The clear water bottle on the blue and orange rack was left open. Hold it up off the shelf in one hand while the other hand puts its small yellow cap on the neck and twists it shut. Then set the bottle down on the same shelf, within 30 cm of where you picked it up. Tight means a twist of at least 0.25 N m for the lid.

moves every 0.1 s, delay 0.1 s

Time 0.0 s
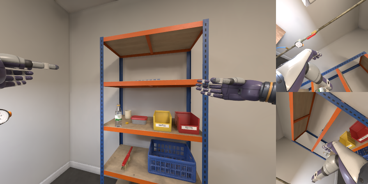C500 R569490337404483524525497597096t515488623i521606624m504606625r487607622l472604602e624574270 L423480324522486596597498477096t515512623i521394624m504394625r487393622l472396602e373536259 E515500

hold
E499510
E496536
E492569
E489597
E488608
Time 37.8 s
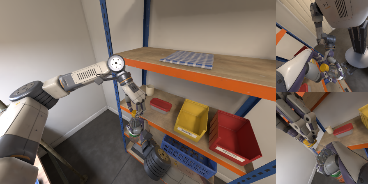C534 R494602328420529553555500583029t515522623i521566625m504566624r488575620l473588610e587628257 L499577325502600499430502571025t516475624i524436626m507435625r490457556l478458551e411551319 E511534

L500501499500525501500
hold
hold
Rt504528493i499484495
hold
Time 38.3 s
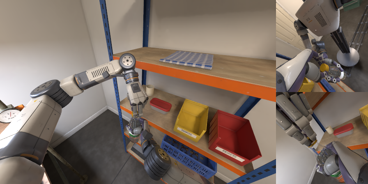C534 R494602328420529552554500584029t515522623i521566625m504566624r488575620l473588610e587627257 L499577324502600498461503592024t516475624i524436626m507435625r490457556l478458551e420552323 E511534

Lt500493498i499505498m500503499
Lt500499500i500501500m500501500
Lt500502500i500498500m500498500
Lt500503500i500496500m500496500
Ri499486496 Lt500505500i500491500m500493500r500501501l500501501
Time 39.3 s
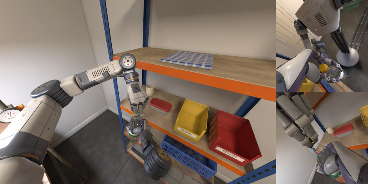C534 R494602328420529552554500584029t516522623i520565624m504566624r488574620l473588610e587627258 L499578324501600498461502592039t515480624i524426626m507428625r490459559l478460553e420552323 E511534

L500500500500472500500i500499500r500501505l501501504e476496490
L499500499500461500500r500500502
L499499499499454501500
L500498499499451501500e461491478
L501499500499449500500
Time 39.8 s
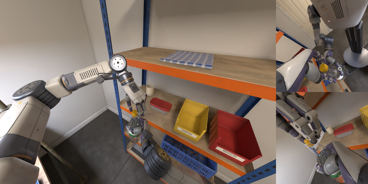C534 R494602328420529552554500584029t516522623i520565624m504566624r488574620l473588610e587627258 L499577325501600498423502564040t515480624i524426625m507426625r490460566l479461559e409550318 E511534

L500499500500449500500
Rt502528493 L500499500500449500500
L500499500500450501500
L500500500499450501500e491478489
L500500500499450500500
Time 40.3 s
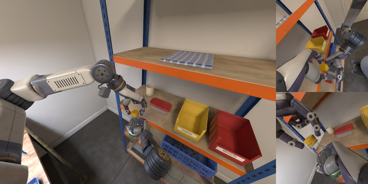C534 R494602328420529552554500584029t516522623i520565624m504566624r488574620l473588610e587627258 L500577325501600498401501484040t515481624i524426625m507426625r490459566l479461559e396543309 E511534

L500499500500450500500
L501499499500450501500
L501499500499452501500e529472512
L501499500499455501500
L500499500500466501500
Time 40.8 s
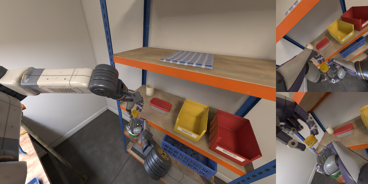C534 R494602328420529552554500584029t516522623i520565624m504566624r488574620l473588610e587627258 L500577325502600498445499416040t515481624i524426625m507426625r490459566l479461559e401532310 E511534

L500500500500480501500
L499500500
Rt501528493
Lt500495500i500505500m500505500
hold
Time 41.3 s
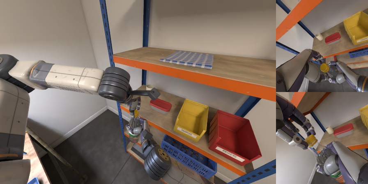C534 R494602328420529552554500584029t515522623i520565624m504566624r488574620l473588610e587627258 L499577325502600498474499403040t515481624i524426625m507426625r490459566l479461559e408527312 E511534

L501500499t500495500i500505500m500505500
Lt500496500i500505500m500505500
Lt500496500i500505500m500505500
Lt500501500i500506500m500505500
Lt500496499i500503499m500502499
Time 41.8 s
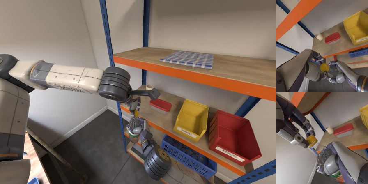C534 R494602328420529552554500584028t515522623i520565624m504566624r488574620l473588610e587627258 L499577325502600498474499403028t515475625i524433626m507433625r490459566l479461559e409527312 E511534

Lt502481495i499508498m499507497r500500498l500500499
Lt504466488i498514495m499513494r500500497l501500497
Lt504461484i497518494m499516493
L500500500500504500500t504464484i497519493r500500497
L500500500500513500500t504464484i497521492m500517492r500500497l501499498
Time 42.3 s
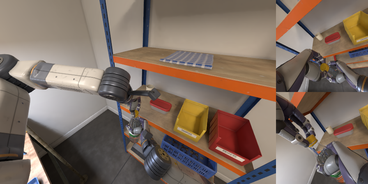C534 R494602328420529552554500584028t515522623i520565624m504565624r488574620l473588610e587627258 L499577325502600498474499403023t515472624i524434626m506435625r490460563l479461557e409527312 E511534

L500500499500523499500l501499498
L500500499500534499500r500500497l500500498
L500500499501541499500t505464484i495520493l500500498e472520487
L500500500501544499500
L500500500501544499500r500499497l500499498
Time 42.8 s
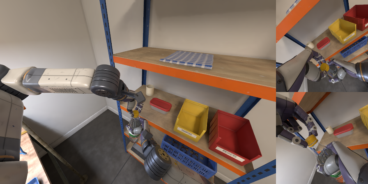C534 R494602328420529552554500584028t514522623i520565624m504565624r488574620l473588610e587627258 L500577325501600498437499423022t514472624i526435625m507435625r490460560l479460554e400534309 E511534

L500500500500545499500t505469488i496518494m498515494
L500500500501545499500t505474491i497515495m498512495l500499498
L500500500501545499500r500499499l500499499
L500500499501544499500i498516495e511513511
L501500499500545499500t502474491r500499499
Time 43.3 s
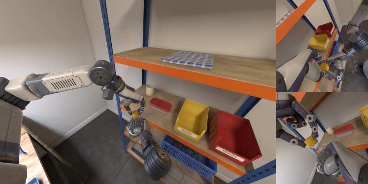C534 R494602328420529552555499584028t514522623i520565624m504566624r488574620l473588610e587627258 L500577325501600498401501486023t516472624i524433626m505436625r490459557l478459551e396543309 E511534

Rt504528493r500493499 L501500499501543499500r500499499
L501500499501539499500t501473490
L500500499500530499500t501471489i497518494m501513495
L500500499500517500500t500467487i497520493m500514494
Lt498464484i497522492m500515493
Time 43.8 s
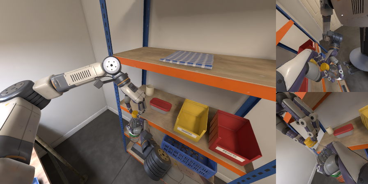C534 R494602328420529553555499584028t514522623i520565624m504565624r488575620l473588610e587627257 L500577325502600498413502550022t519472624i524433626m505437624r490457556l478459551e405549316 E511534

Lm500514494
L499500498500500500500t496464484
L499500499500501500500
L499500499500506500500
L499500499500514500500e509498505
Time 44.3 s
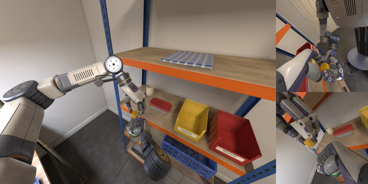C534 R494602328420529553555499583028t514522623i520565624m504565623r488574621l473588610e587628258 L500577325502600498416503555022t520472624i524433626m506437625r490457556l478459551e406549317 E511534

Rt505528494r500493498 L500500498501519500500t495464484
L500500498501521500500
L499500498500515500500t493464484
hold
L499500499500502501500
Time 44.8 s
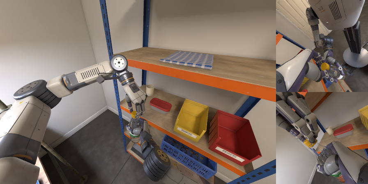C534 R493602328421529553555499583027t514523623i520565624m504565623r488573620l473588610e586628257 L500577325503600498433503574022t520472624i523433626m506438625r490457556l478459551e411550319 E511534

hold
Lt492464484
L499500498501505501500
L498500498501514501500t491464484
Rt506527493m500490496 L498500498501518500500
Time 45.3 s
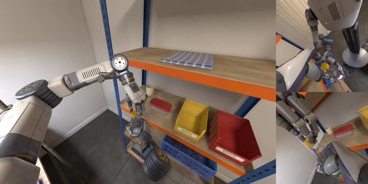C534 R494602328421529554556499583027t514523623i520565624m504565623r488573620l473588610e586628257 L500577325502600498435503576022t520472624i523433626m505437625r490457556l478459551e412550320 E511534

L499501498500513500500t490464484
L499500499500506501500
L498500498t489464484
L498500498
Lt490469487i498518494m501512495
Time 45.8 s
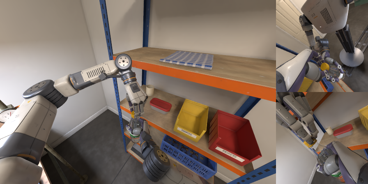C534 R493602328421529554556498583027t515523623i520565624m504565623r488573620l473588610e586628257 L499577324502600498448503585022t519472624i523434626m505437625r490457556l478459551e416551321 E511534

Lt495486496i499508498m500505498
Lt501500500i500499500m500499500
Lt501502500i500497500m500497500
Lt500504500i500495500m500495500
Lt498510500i500489500m500488500r500500503l500500502
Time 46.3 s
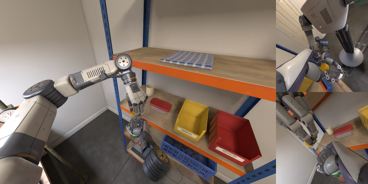C534 R493602328421529553555499583026t515523623i520565624m504564623r488572620l473588610e586628257 L499577324502600498448503585026t520475625i523433626m505435625r490457556l478459551e416551321 E511534

Rt503526494m500491497r500494499 Lt496509500i500492500m501487500r500501504l500501503
Lt496506500i500496500m501492500r500502507l501502506
Lt497501500
Lt499499500r500500504l500500503
Lt500501500i500497500m500498500r500500502l500500502
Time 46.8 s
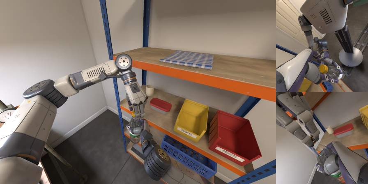C534 R494602328420529552554500584026t516524623i520566624m504564624r487572620l473588610e587627257 L499577324501600498449503586046t516484625i523424626m506423625r490459562l479460556e416551322 E511534

Rt501525493i501484496 L500497500t500502500r500500502l500500502
L500494500
L499487500501500500500r500500502
L497482499502500499500e498488498
L491483497506500498500
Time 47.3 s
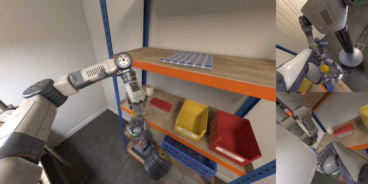C534 R494602328420529552554500584026t515524622i521566624m504564624r488572620l473588610e587627257 L499575324501600498448502586050t515486625i523421626m506421625r490459565l478460559e416550321 E511534

L485488495510500497500
L478494493515500495500
R499499500 L474498493519500494500
R499499506 L472500492520500493500
R498499515500501500500 L473501492519500494500
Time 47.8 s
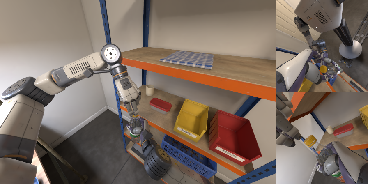C534 R494602328420529552554500584026t515524622i521566624m504564624r488572620l473588610e587627258 L491570323508598517448489585050t515486625i523421626m506421625r490459566l478460559e405546316 E511534

R497500531500502500500 L474501492518500494500
R496499546500503500500e488491523 L475502493518500494500
R495499556500503500500e487487529 L479501495514500495500
R494498558500503501500e485486529 L486501497509500497500
R495499560500503501500e482485529 L493500498505500498500
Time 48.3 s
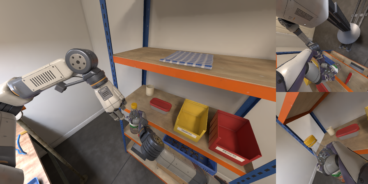C534 R492602342421529554556500583026t515524622i521566624m504564624r488572620l473588610e583624266 L480570321517588544446470579050t515486625i523421626m506421625r490459566l478460559e388548303 E511534

R495498560501503501500e481484528
R496498560501503500500e480482528
R496498559500503500500e479481527
R502498557500503500500e483480525
R508499553t502524494r500493498l500502499e488480522
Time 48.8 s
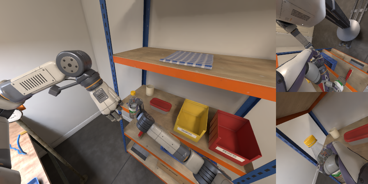C534 R490602374423527558560500580026t515524622i521565624m504564624r488572620l473588610e573616279 L478570320519585550445467577050t515486625i523421626m506421625r490459566l478460559e385549300 E511534

R518499550500502500500e495479519
R525498550500502500500e498477519
R527500546500502500500e499478517
R524504540e497482514
R516510527500501500500e495490508
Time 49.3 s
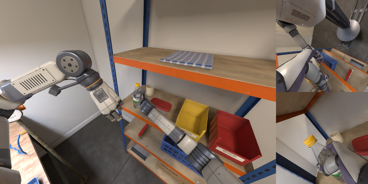C534 R498602400425526560562500578026t515524622i521565624m504564624r487572620l473588610e569606289 L478570320519585550445467577050t515486625i523421626m506421625r490459566l478460559e385549300 E511534

R509514514e494498502
R503514504e495503498
R501512500e496504498
R500508500e498502499
R500505500e499502499
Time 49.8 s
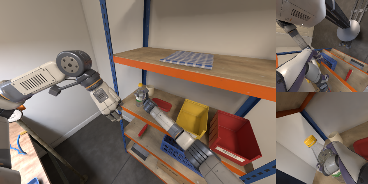C534 R502608407425526561563500578026t515524622i521565624m504564624r487572620l473588610e567605290 L478570320519585550445467577050t515486625i523421626m506421625r490459566l478460559e385549300 E511534

R500503500e500501499
Re500501499
Rt501525494m501492497l498503499
hold
hold
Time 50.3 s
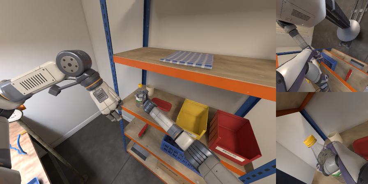C534 R502609407425526561563499578026t516524622i522565624m504564624r487572620l473588609e567605290 L478570320519585550445467577050t515486625i523421626m506421625r490459566l478460559e386549300 E511534

R501502500t501515497i499491498m500495498r500496499l499501500
R502500500t500503500i500498500m500499500r500499500l501500500
R505498497500500501500t500498500i500502500m500502500r500502500l501501499
R509496494t500497500i500503500m500504500r500504500l501503499
R516493488t500494500i500509500m500512500r500507500l500508497
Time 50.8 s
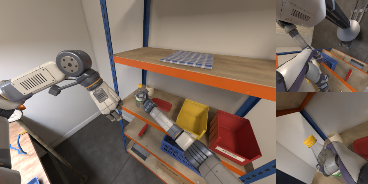C534 R503609407425526561563499578031t515521623i522568625m505565624r488573620l473589609e568605290 L478570320519585550445467577050t515486625i523421626m506421625r490459566l478460559e386549300 E511534

R521490483t500479501i500525500m499525500r500520501l499514494e529503492
R525488480t501470500i500530500m499529501r500528501l500510495e534502490
R526488478t500480501i499520501m499523501r500524500l499508496e535501488
R528487477i499509500r500509499l499505497e536501486
R530487476i500502500m500504500r500499500e538500484
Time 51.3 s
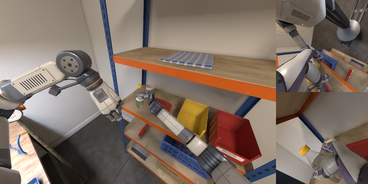C534 R511605400425525561563500577083t516496624i522595625m504593625r488598622l473600605e581607285 L478570320519585550445467577050t515486625i523421626m506421625r490459566l478460559e385549300 E511534

R532485474l499501499e538499483
R532485474i500501500l500499501e537497482
R526487479l500499501e530496484
R518492486e520496489
R509496493e511498494
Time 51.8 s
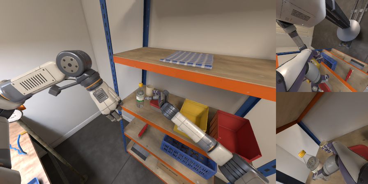C534 R526598388425525561563500577092t515493624i521600625m504600625r488601622l472601604e598607277 L478570320519585550445467577050t515486625i523421626m506421625r490459566l478460559e385549300 E511534

hold
hold
hold
hold
hold
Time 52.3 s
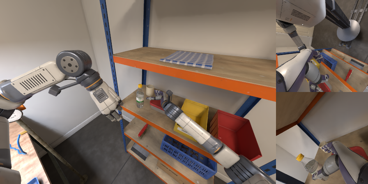C534 R529596385425525561563500578092t515493624i521600625m504600625r488601622l473599605e601606275 L478570320519585550445467577050t515486625i523421626m506421625r490459566l478460559e386549300 E511534

hold
hold
hold
hold
hold
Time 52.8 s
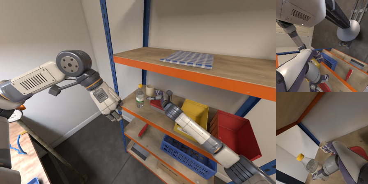C534 R529596385425525561563500578092t515493624i521600625m504600625r488601622l473599605e601606276 L478570320519585550445467577050t515486625i523421626m506421625r490459566l478460559e385549300 E511534

hold
hold
hold
hold
hold
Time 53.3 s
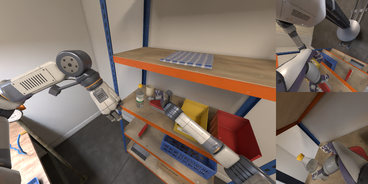C534 R529596385425525561563500578092t515493624i521600625m504600625r488601622l473599605e601606276 L478570320519585550445467577050t515486625i523421626m506421625r490459566l478460559e385549300 E511534

hold
hold
hold
hold
hold
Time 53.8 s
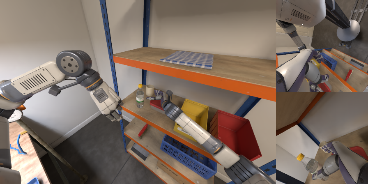C534 R529596385425525561563500578092t515493624i521600625m504600625r488601622l473599605e601606276 L478570320519585550445467577050t515486625i523421626m506421625r490459566l478460559e385549300 E511534

hold
hold
hold
hold
